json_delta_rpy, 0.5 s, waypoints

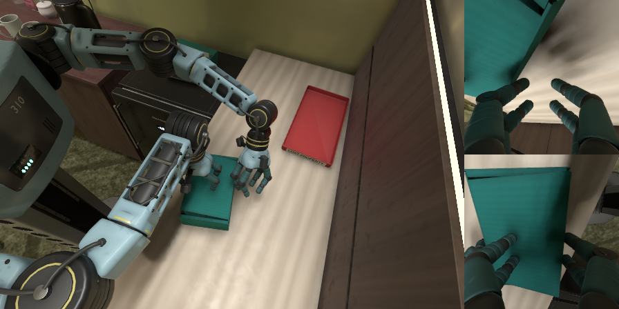R 463 24 956, 3 0 -100, -100 6 -3, 63, tips 19 -42 131, 19 37 131, -19 37 131, -19 -42 131. L 609 25 927, -3 -50 -87, 85 44 -29, 29, tips 19 21 131, 19 -25 132, -19 -20 131, -19 20 131. Base. Camera 549 -254 1534, 0 54 -84, 100 7 4

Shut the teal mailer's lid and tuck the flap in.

{"right": {"position": {"x": -7.0, "y": 1.1, "z": -7.1}, "rotation": {"roll": 0.3, "pitch": 6.1, "yaw": 0.0}, "grip": 0.35, "thumb": {"thumb_x": 0.0, "thumb_y": 8.7, "thumb_z": 0.2}, "index": {"index_x": 0.0, "index_y": -7.8, "index_z": -0.7}, "middle": {"middle_x": 0.0, "middle_y": -7.9, "middle_z": -0.7}, "ring": {"ring_x": 0.0, "ring_y": 11.4, "ring_z": -0.2}}, "left": {"position": {"x": 0.7, "y": 0.2, "z": -0.2}, "grip": 0.23, "thumb": {"thumb_x": 0.0, "thumb_y": 0.6, "thumb_z": 0.4}, "index": {"index_x": 0.0, "index_y": 3.6, "index_z": -1.0}, "middle": {"middle_x": 0.0, "middle_y": -0.4, "middle_z": 0.1}, "ring": {"ring_x": 0.0, "ring_y": 0.3, "ring_z": 0.1}}, "base": {"forward": -0.1, "left": 0.0, "turn_left": 0.0}}
